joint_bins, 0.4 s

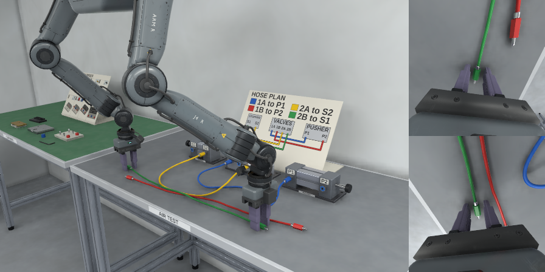R joints -22 0 19 79 -13 -58 77, 210 -353 14, -1 0 -100, 99 11 -1, 31. L joints -37 19 -7 87 -15 -46 120, 108 309 13, 0 1 -100, -100 -3 0, 31. Torso joints 771. Base. Camera -451 -1077 591, 53 79 -30, 82 -57 -5

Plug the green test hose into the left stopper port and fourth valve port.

128 128 128 128 128 128 128 1 128 128 128 128 128 128 128 1 128 128 128 128
